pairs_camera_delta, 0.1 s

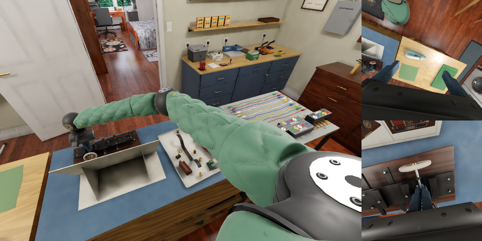R -526 159 911, -1 75 67, -89 29 -34, 4. L -762 164 7, 0 75 66, -83 37 -42, 110. Base. Head -34 41. Camera 789, 1 -75 -66

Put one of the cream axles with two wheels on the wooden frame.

R: position x=+0 y=+0 z=+1 rotation rx=+0.0 ry=+0.0 rz=+0.0 grip=+15 | L: position x=+0 y=+0 z=+0 | base forward=+0 left=+0 turn_left=+0.0
